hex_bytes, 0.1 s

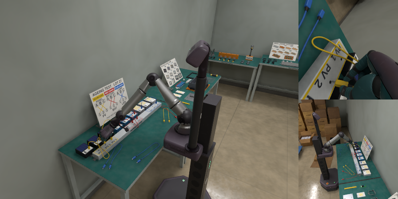R -336 958 1139, -40 88 25, -53 0 -85, 0, tips 16 36 125, 16 58 127, 7 45 64, -10 43 57, -21 41 52. Base. Camera 1040, 0 47 88, 100 0 0

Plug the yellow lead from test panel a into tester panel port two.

80080881E800800800FFF800800800800800800800800800800800800800800800800800800
